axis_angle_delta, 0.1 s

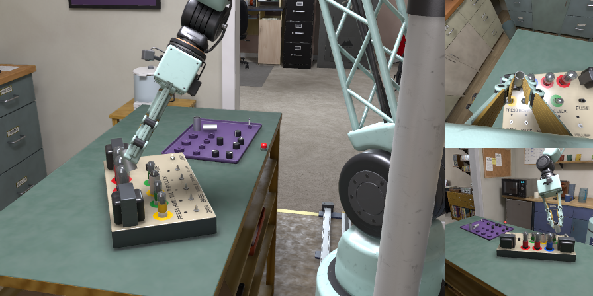R 602 -26 186, 24 52 -82, 60 -74 -30, 25. Base. Camera -98 750 595, 48 -80 -37, -86 -52 -1

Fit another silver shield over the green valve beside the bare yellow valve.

position: -1.4 -1.5 -0.2; rotation: -0.02 -0.73 0.69 8.4; gripper: 0.0
base: 0.0 0.0 0.0
